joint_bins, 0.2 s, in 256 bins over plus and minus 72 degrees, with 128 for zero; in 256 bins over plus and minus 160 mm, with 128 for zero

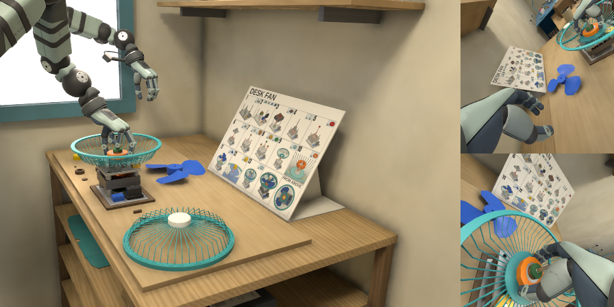R joints 137 -12 47 117 62 -9 65, 439 -77 124, 0 -1 -100, 74 -67 1, 46, tips 12 9 104, 20 68 105, 6 68 106, -8 35 48. L joints 128 16 0 64 -38 -45 -43, 621 204 212, 0 0 -100, -49 87 0, 29, tips 12 -18 105, 20 -60 105, 5 -60 106, -8 -34 56. Torso joints 701. Base. Camera 118 -1154 469, 50 81 -30, 86 -52 4

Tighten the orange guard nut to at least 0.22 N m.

131 135 126 138 119 145 111 150 128 125 128 128 130 128 129 130 128 128 128 128 128 128 128 128 128 128 128 91 128 128 128 128 128 128 128 128 128 128 128 128 128 128 128 128
